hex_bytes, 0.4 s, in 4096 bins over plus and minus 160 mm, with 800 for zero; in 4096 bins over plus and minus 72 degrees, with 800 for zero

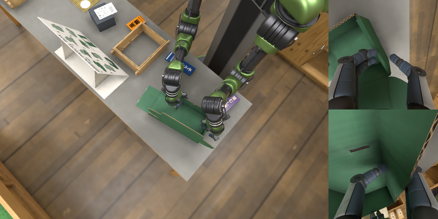R 149 1146 378, 46 89 3, 50 -29 81, 0, tips 0 0 141, 12 12 145, -12 15 147. L 271 1077 211, -1 100 0, 48 0 -88, 28, tips 0 24 146, 12 -20 142, -12 -23 147. Base. Camera 1167, 5 96 28, 100 -5 0

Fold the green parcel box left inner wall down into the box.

8038057FE800800800FFF8008567B38007BC7CB8007B57DA7FC80182E800800800C0C8008008008007DF817800800800800800800
